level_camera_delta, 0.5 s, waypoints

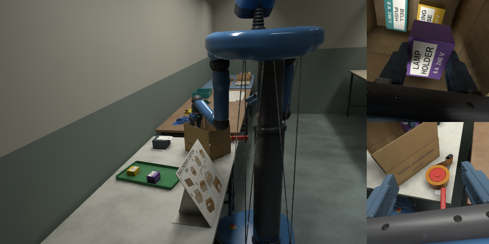R 464 525 2037, -89 45 -4, -5 -2 100, 94. L 44 674 1937, -11 98 14, -80 0 -61, 54. Base. Camera 850, -2 30 95, 100 7 0

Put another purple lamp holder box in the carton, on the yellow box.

R500499499500499500500 L498586502501500500511 B500500500
